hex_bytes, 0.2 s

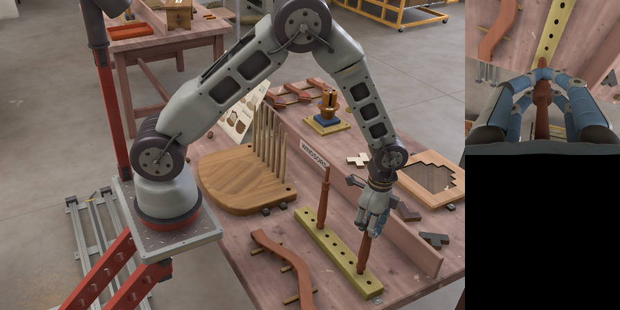R 348 807 804, 0 100 0, 69 0 73, 0, tips 19 -5 145, 18 5 146, -18 5 146, -18 -5 145. Base. Camera 1012, -1 57 82, 100 2 0

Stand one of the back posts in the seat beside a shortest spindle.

7FF7FD5DE7FD80A800FFF80480F7EB8007EA7E58007EC7E08008137E1800800800
